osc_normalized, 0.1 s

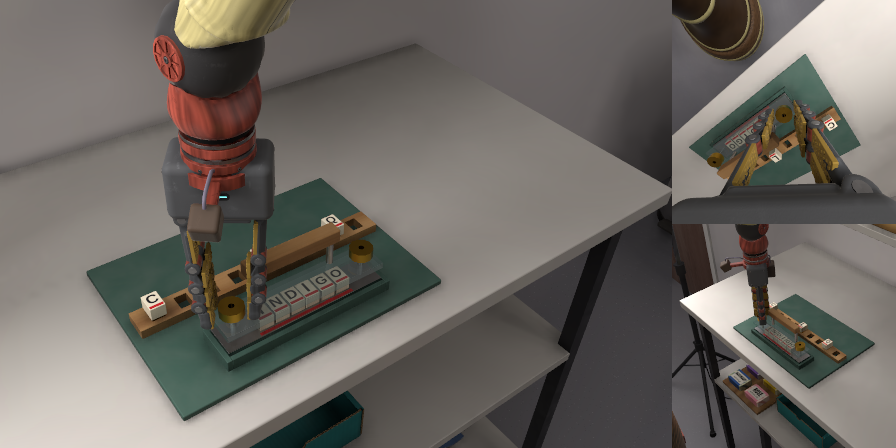R 550 154 76, 0 0 -100, 49 87 0, 32. Camera 69 340 597, 65 -42 -64, -52 -86 3

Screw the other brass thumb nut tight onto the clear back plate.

[0.000, 0.004, -0.004, 0.001, 0.000, 0.133, 0.65]
